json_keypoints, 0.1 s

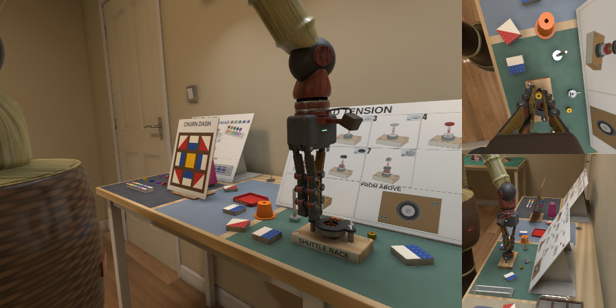R 591 -93 70, -1 0 -100, 96 28 -1, 13. Base. Camera 271 -515 251, 34 93 -13, 93 -35 -5
{"arm": {"points": [592.2, -93.0, 190.2, 575.6, -98.2, 70.3, 607.2, -88.8, 70.1]}, "base": [0.0, 0.0, 0.000]}

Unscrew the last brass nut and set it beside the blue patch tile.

{"arm": {"points": [594.0, -93.0, 189.3, 585.5, -100.8, 69.4, 599.4, -85.9, 69.2]}, "base": [0.1, 0.1, 0.000]}
